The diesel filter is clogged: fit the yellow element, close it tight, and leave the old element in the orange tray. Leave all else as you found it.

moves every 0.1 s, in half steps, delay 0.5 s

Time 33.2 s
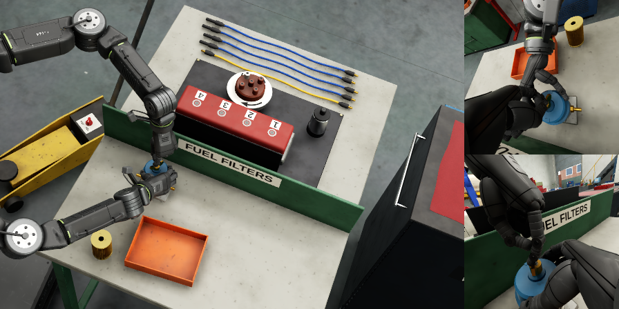C558 R494927494483564575597500522065t514502605i517580605m504580605r489581602l477576591e417886416 L495912503484592535465462585000t528435579i532423605m504466554r492468549l481469546e442855559

Rt496520499i499483501 L454498514i483495500
Rt497528497i499480500m500488500r500493501 L453498494i484503503
Rt498535494i499476499m500487499 L456498476i487508505
Rt499539493i498476499m500487499r500493501 L469498460i495510505
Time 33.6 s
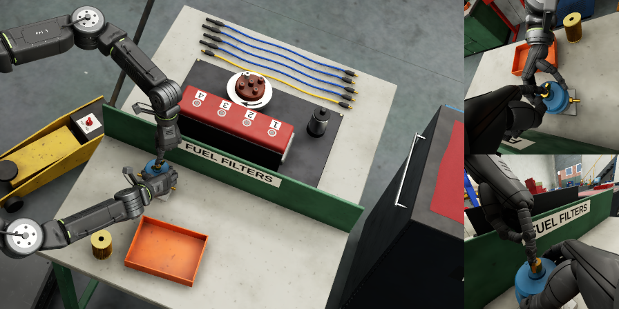C558 R495927494483563575597500523065t514503605i518580605m504581605r490582602l477576591e417886417 L495913510484593534466462586000t528435579i539403598m504466554r492468549l481469546e440855563

L483498452i502507503
Rt499538493i499477499 L494498476i505505502
Rt499537494i499478499m499488499 L500500504
Rt499536494 L501498518
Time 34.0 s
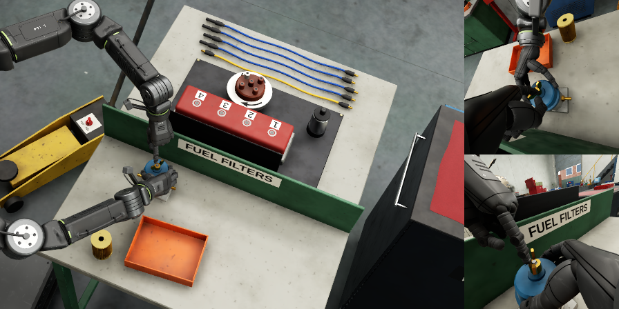C558 R495927494483564575597500522065t514502605i518579606m504579605r490581602l477576591e417886416 L488913510485593534464463585000t528435579i520402599m504466554r492468549l481469546e437855568

Rt499535495i499479499r501494500 L500498515
Rt499534496i499479500
Rt498533496i499480500m500489500
Rt498532496
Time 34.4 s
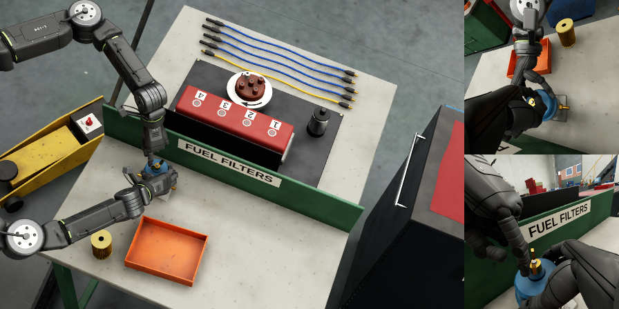C558 R495927494483564575597499523065t513502605i518579605m504579605r490581602l477576591e417886416 L488913507485593535464462585000t528435579i524408602m504466554r492468549l481469546e438855567

Rr500493501
Rt499533496i499479500
L496500483
L497502469
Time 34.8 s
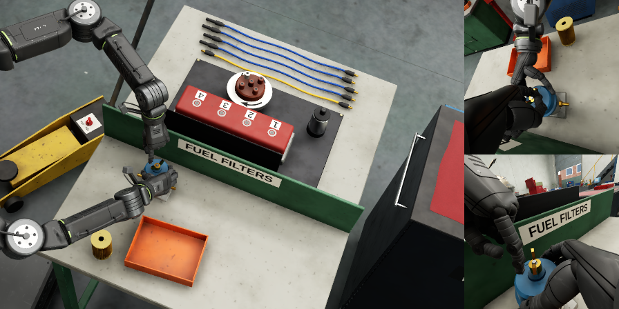C558 R495927494483564575597500523065t513502605i518579605m504580605r490581602l477576591e417886416 L488913508485593534464462585000t528435579i524408602m504466554r492468549l481469546e438855568

L508502458
L521500459
L535500471
Rt499534495m499488499 L543500483i500497499e523500460
L547498501i500496498e516500470
L544498520i499495498e512500481
